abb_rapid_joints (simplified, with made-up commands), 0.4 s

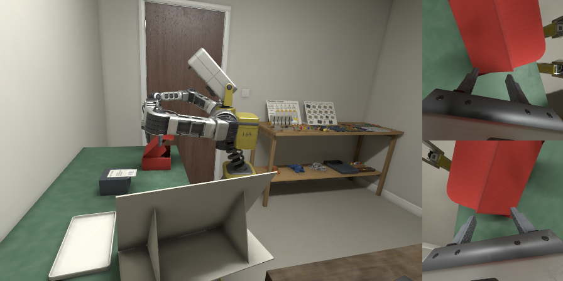R joints 111 51 -106 100 116 -84 -84, 428 -201 160, -11 21 -97, 76 64 5, 76. L joints 99 28 -88 105 101 -80 -35, 403 17 158, 1 -24 -97, -92 37 -10, 60. Torso joints 402. Base. Camera 157 1174 517, -4 -96 -28, -100 3 6
T_ROB_R: MoveAbsJ [111.3,51.3,-105.5,100.4,115.9,-84.3,-84.0], v10, fine, tool0;
T_ROB_R: g_MoveTo 75.8;
T_ROB_L: MoveAbsJ [98.5,27.8,-87.7,104.8,101.5,-80.3,-35.4], v10, fine, tool0;
T_ROB_L: g_MoveTo 60.2;
Set_torso [401.8];
Set_base [0.0,0.0,0.0];

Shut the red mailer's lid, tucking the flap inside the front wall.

T_ROB_R: MoveAbsJ [114.5,48.0,-105.4,88.0,132.3,-94.3,-68.6], v150, fine, tool0;
T_ROB_R: g_MoveTo 105.8;
T_ROB_L: MoveAbsJ [95.1,27.4,-86.3,92.0,98.4,-71.0,-26.9], v300, fine, tool0;
Set_torso [401.0];
Set_base [-0.1,0.0,0.0];
